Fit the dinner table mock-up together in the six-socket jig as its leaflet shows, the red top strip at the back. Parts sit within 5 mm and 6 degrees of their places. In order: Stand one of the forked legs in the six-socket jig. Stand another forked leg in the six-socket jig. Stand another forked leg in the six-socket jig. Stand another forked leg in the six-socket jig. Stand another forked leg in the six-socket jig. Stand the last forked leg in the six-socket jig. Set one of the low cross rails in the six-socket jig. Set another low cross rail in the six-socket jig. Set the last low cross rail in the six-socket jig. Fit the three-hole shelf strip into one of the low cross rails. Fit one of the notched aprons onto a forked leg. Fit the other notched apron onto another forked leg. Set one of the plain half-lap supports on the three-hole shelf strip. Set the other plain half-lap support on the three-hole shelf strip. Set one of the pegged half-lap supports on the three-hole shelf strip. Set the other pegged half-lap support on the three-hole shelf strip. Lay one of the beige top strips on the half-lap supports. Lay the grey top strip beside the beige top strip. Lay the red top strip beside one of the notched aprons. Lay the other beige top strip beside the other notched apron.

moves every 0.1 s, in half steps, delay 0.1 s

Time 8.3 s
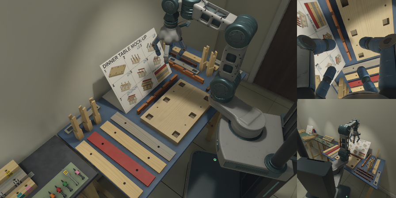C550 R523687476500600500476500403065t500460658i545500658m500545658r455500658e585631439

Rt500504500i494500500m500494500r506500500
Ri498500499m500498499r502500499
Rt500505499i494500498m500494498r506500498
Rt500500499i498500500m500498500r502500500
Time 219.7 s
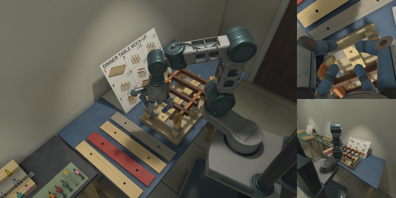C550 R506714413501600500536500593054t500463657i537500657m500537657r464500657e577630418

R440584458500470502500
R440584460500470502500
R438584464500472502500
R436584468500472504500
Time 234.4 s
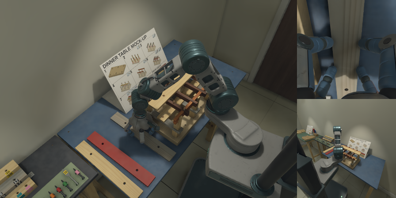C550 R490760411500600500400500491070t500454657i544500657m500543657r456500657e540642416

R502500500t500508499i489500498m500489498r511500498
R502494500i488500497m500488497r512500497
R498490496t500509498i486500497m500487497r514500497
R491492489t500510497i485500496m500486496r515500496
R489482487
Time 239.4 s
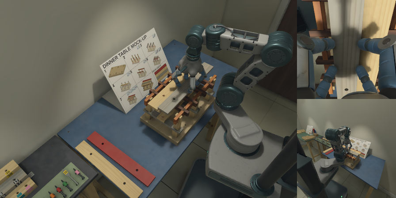C550 R546707446500600500491500600067t500457657i543500657m500543657r457500657e611634417

R500510500
R500510500
R500510500
R500510500
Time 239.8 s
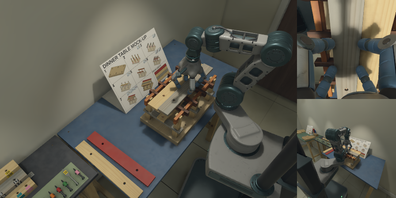C550 R546710446500600500491500600067t500457657i543500657m500543657r457500657e611634417

R500508500
R500508500
hold
R500498500
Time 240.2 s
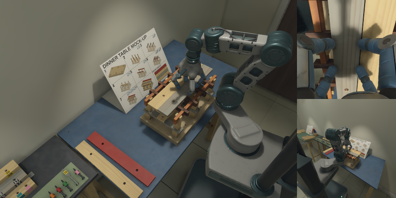C550 R546711446500600500491500600067t500457657i543500657m500543657r457500657e611634417

hold
hold
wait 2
R500500500
Rt500510498i486500496
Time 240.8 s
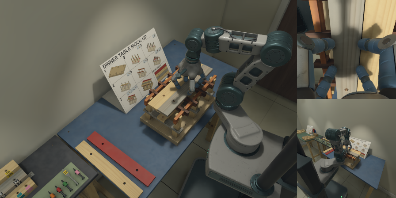C550 R546711447500600500491500600067t500457657i543500657m500543657r457500657e611634417

Rt500506499i490500498m500491498r510500498
Rt500499500i500500499m500500499r501500499
Rt500495500i506500500m500506500r495500500
Rt500494500i507500500m500507500r494500500
Ri507500501r494500501
Ri503500501
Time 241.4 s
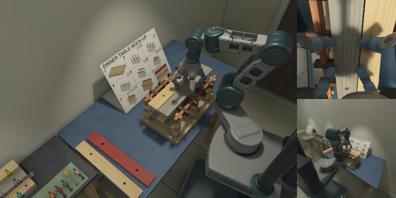C550 R546711446500600500491500600079t500451657i549500657m500549657r452500657e611634417

hold
R500496498
R494476498500496498500
R482456495500492498500
R461456490500484500500
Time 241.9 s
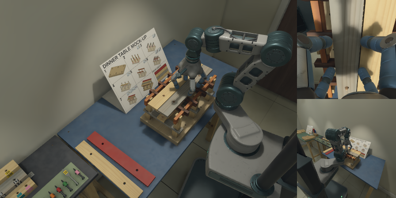C550 R545709446500600500490500600079t500451657i549500658m500549657r451500658e611634417

R439466484500474500500
R423478477500466500500
R415488473500462500500
R416494469500462500500
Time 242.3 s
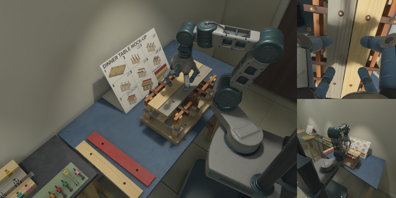C550 R534701443500600500473500596080t500451657i549500658m500549657r451500658e602632420

R416498467500462500500
R416500463500462502500
R418502459500462502500
R423504455500462502500
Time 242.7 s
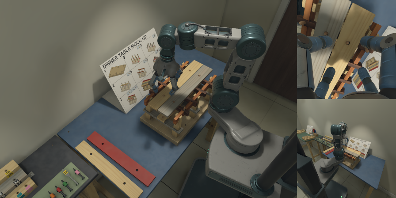C550 R516700436501600500448500585080t500451657i549500658m500549657r451500658e586630422

R425506451500462502500
R427508450500462502500
R427510446500462502500
R429520442500462500500
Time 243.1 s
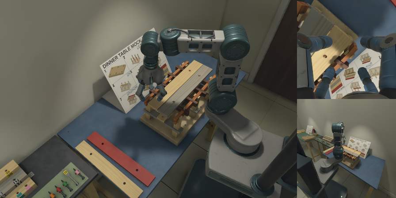C550 R500702426501600500426500567080t500451657i549500658m500549657r451500658e571630421

R433532440500462500500
R437550440500464502500
R443566441500466502500
R449578441500468502500
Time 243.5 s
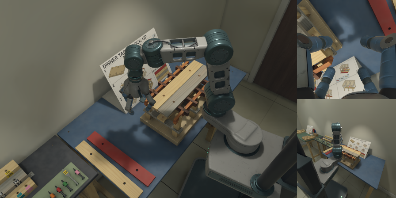C550 R484710412501600501409500542080t500451657i549500658m500549657r451500658e553633415

R454582439500468502500
R458584439498468502500
R460584440498470502500
R460584440500470502500
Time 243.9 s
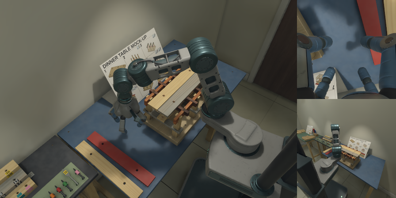C550 R476725401501600500402501522080t500451657i549500658m500549657r451500658e543637411

R462584438500470502500
R466584438500470502500e444544465
R469582442500472502500
R479572457500478502500
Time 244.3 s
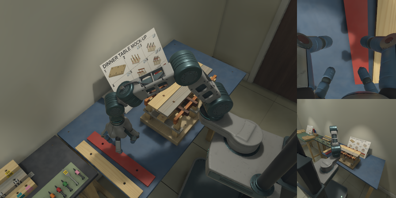C550 R467743388501600501400501500080t500451657i549500658m500549657r451500658e529645403

R486556471500486502500
R493532490
R498510498
hold
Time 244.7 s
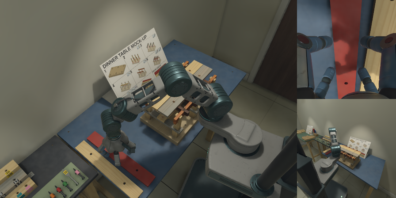C550 R464755381500600501401500488080t500451657i549500658m500549657r451500658e522651398

hold
hold
R502512500498500500500t500502500i496500499m500497500r504500499
R504524500t500505499i490500498m500492499r510500498
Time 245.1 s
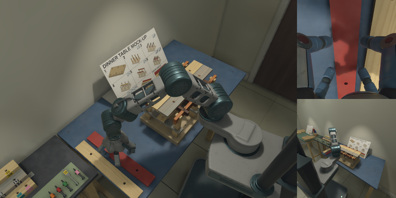C550 R464755381500600500401500489080t500451657i549500658m500549657r451500658e522651398

R504526502t500502500i496500499m500497500r504500499
R502520502t500500501i502500500m500501500r498500500
R500512500t500498501i505500501m500503501
hold
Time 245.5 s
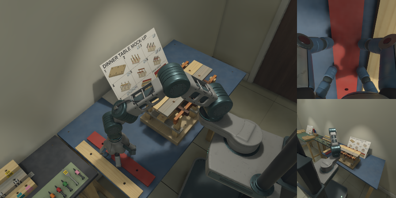C550 R464759381500600500401500488073t500453657i544500657m500545657r456500657e521653398

Ri503500501
Rr499500501
Rm500501500r499500501
Rt500510500i499500500m500490500
Rt500504499i493500499m500494499r506500499
Rt500505499i490500498m500492498r509500498
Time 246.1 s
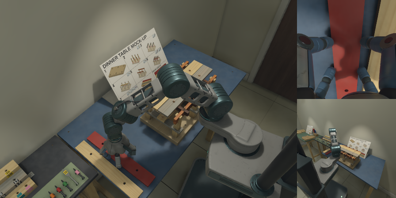C550 R464760381500600500401500488072t500455658i548500658m500546658r451500658e521653398

Rt500505499i489500498m500491498r511500498
Rt500506499i491500498m500491498r509500498
Rt500506499i491500498m500491498r509500498
R500500502t500507499i490500498m500490498r511500498
R500494502t500508498i489500497m500488497r512500497
R504476502500498500500i487500497m500487497r513500497
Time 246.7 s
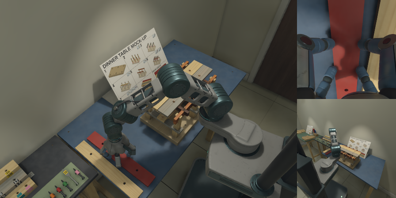C550 R464759381500600500401500488067t500457657i543500657m500543657r457500657e521653398

R510448501500496500500t500509498i486500497m500486497r514500497
R526426502500490500500t500510497i485500496m500485496r515500496
R544410507500482500500
R557404511500476500500
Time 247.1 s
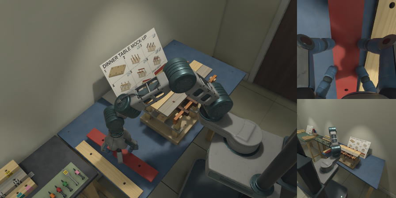C550 R469746382500600500402499481067t500457657i543500657m500543657r457500657e530645400

R565404516500474500500
R565406520500474498500
R563406526500474498500
R560406530500472498500
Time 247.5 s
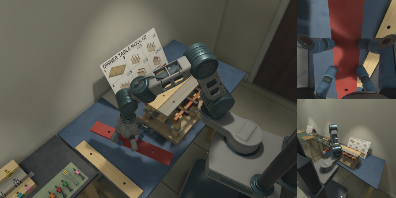C550 R482726386499600500407499463067t500457657i543500657m500543657r457500657e547635407

R560406534500472498500
R556408541500472498500
R553410547500472498500
R551422557500468498500
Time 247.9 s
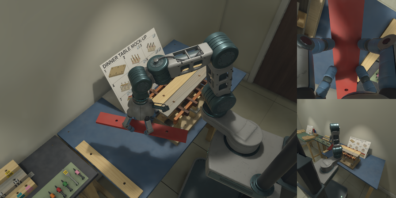C550 R493709393499600499415499447067t500457657i543500657m500543657r457500657e560632413

R552442569502464498500
R547466581502462498500
R543484589500462498500
R537494592500462498500
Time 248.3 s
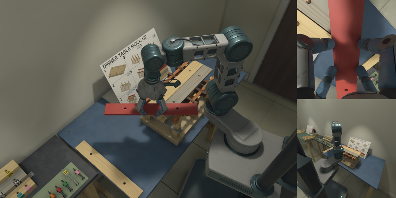C550 R503698408499600500432499427067t500457657i543500657m500543657r457500657e573630419

R533498592500462498500
R529498592502462500500
R525500594502462500500
R525500594502462500500
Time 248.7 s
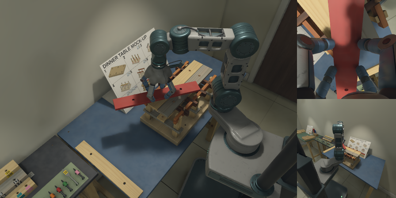C550 R510698427500600500456499410067t500457657i543500657m500543657r457500657e581630424

R525500594500462500500
R527498592500462500500
R531498592502462500500
R533502588502464500500e517502525
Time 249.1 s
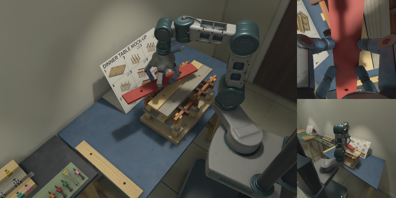C550 R515698447500600499483499402067t500457657i543500657m500543657r457500657e584630428

R535508582502464500500
R534520568502470500500
R525530546502480500500
R513530523502490500500
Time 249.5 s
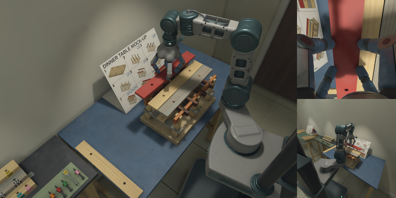C550 R522701463500600500507500400067t500457657i543500657m500543657r457500657e587631433

R506514508500496500500
hold
R500498500
hold
R500500500
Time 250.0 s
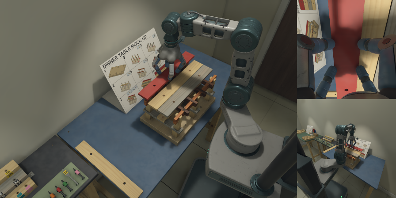C550 R523704465500600500510500400067t500457657i543500657m500543657r457500657e588631434

R500504500
R500508500
R498510500
R498510500
R500510500
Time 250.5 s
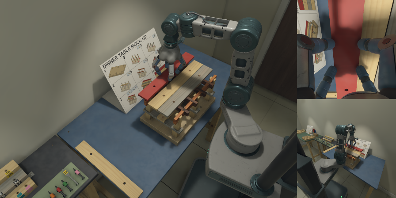C550 R523706465500600500510500400067t500457657i543500657m500543657r457500657e588631434

R502510500
R500508500
R500508500502500502500
R500510500
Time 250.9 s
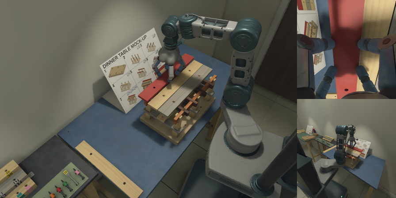C550 R523708465500600500510500400067t500457657i543500657m500543657r457500657e587631434

R500510498
R500510500
R500508500
R500508500
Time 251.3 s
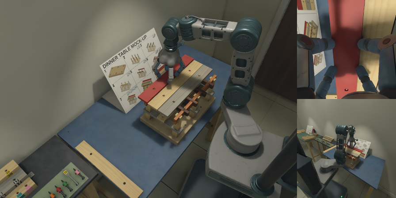C550 R523710465499600501510501400067t500457657i543500657m500543657r457500657e588631434

R500508500
R500506500
R500500500
hold
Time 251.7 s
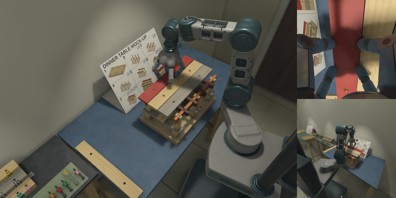C550 R523711465500600500510500400067t500457657i543500657m500543657r457500657e587631434

hold
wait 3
Rt500508498i487500497m500487497r513500497
Rt500503500i495500499m500495499r506500499
Rt500496500i504500500m500504500r497500500
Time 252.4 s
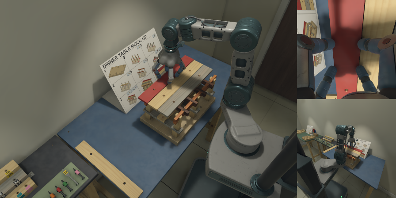C550 R523711465500600500510500400067t500457657i543500657m500543657r457500657e587631434

Rt500494500i507500500m500507500r494500500
Rt500493500i508500500m500508500r493500500
Rt500496501m500507501
Ri502500501m500503501r498500501
